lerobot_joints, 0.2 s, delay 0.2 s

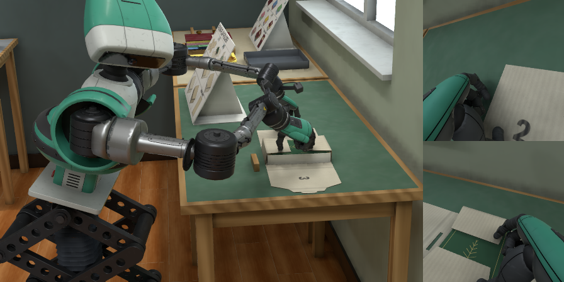R joints 99 14 -85 91 52 -57 88, 582 169 49, -6 50 -86, 99 12 0, 48, tips 14 4 124, 15 90 125, 6 44 74, -10 40 66, -21 39 60. L joints 109 75 -96 102 58 -81 86, 565 437 -1, -5 -8 -100, -56 -82 10, 30, tips 16 -16 107, 16 -78 107, 6 -44 74, -10 -40 66, -22 -39 60. Torso joints 115. Base. Camera 500 -1733 760, -8 94 -34, 100 7 -4
{"right_j1.pos": 99.4, "right_j2.pos": 14.4, "right_j3.pos": -84.5, "right_j4.pos": 90.8, "right_j5.pos": 52.1, "right_j6.pos": -56.5, "right_j7.pos": 87.6, "right_grip.pos": 50, "right_thumb_x.pos": 14.0, "right_thumb_y.pos": 3.5, "right_thumb_z.pos": 123.6, "right_index_x.pos": 15.0, "right_index_y.pos": 89.8, "right_index_z.pos": 125.1, "right_middle_x.pos": 6.2, "right_middle_y.pos": 43.7, "right_middle_z.pos": 74.3, "right_ring_x.pos": -10.4, "right_ring_y.pos": 39.8, "right_ring_z.pos": 66.5, "right_little_x.pos": -21.5, "right_little_y.pos": 39.0, "right_little_z.pos": 60.1, "left_j1.pos": 108.7, "left_j2.pos": 75.3, "left_j3.pos": -96.0, "left_j4.pos": 101.8, "left_j5.pos": 57.9, "left_j6.pos": -81.4, "left_j7.pos": 86.0, "left_grip.pos": 31, "left_thumb_x.pos": 16.0, "left_thumb_y.pos": -16.1, "left_thumb_z.pos": 107.0, "left_index_x.pos": 15.9, "left_index_y.pos": -77.9, "left_index_z.pos": 107.1, "left_middle_x.pos": 6.2, "left_middle_y.pos": -43.5, "left_middle_z.pos": 74.0, "left_ring_x.pos": -9.7, "left_ring_y.pos": -40.1, "left_ring_z.pos": 66.2, "left_little_x.pos": -21.5, "left_little_y.pos": -39.2, "left_little_z.pos": 59.9, "t1.pos": 115.0, "forward.pos": 0.0, "left.pos": 0.0, "turn_left.pos": 0.0}

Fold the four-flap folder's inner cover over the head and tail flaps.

{"right_j1.pos": 99.4, "right_j2.pos": 14.3, "right_j3.pos": -84.6, "right_j4.pos": 90.7, "right_j5.pos": 52.1, "right_j6.pos": -56.5, "right_j7.pos": 87.5, "right_grip.pos": 51, "right_thumb_x.pos": 11.7, "right_thumb_y.pos": 2.5, "right_thumb_z.pos": 123.6, "right_index_x.pos": 15.0, "right_index_y.pos": 88.7, "right_index_z.pos": 124.2, "right_middle_x.pos": 6.9, "right_middle_y.pos": 43.7, "right_middle_z.pos": 74.5, "right_ring_x.pos": -10.5, "right_ring_y.pos": 39.9, "right_ring_z.pos": 66.5, "right_little_x.pos": -21.2, "right_little_y.pos": 39.0, "right_little_z.pos": 60.5, "left_j1.pos": 112.3, "left_j2.pos": 74.2, "left_j3.pos": -100.3, "left_j4.pos": 101.9, "left_j5.pos": 59.1, "left_j6.pos": -81.0, "left_j7.pos": 86.9, "left_grip.pos": 31, "left_thumb_x.pos": 15.6, "left_thumb_y.pos": -16.4, "left_thumb_z.pos": 106.5, "left_index_x.pos": 15.3, "left_index_y.pos": -78.8, "left_index_z.pos": 108.9, "left_middle_x.pos": 5.7, "left_middle_y.pos": -43.5, "left_middle_z.pos": 74.2, "left_ring_x.pos": -9.7, "left_ring_y.pos": -40.2, "left_ring_z.pos": 66.4, "left_little_x.pos": -22.0, "left_little_y.pos": -39.2, "left_little_z.pos": 59.4, "t1.pos": 114.4, "forward.pos": 0.1, "left.pos": 0.0, "turn_left.pos": 0.0}
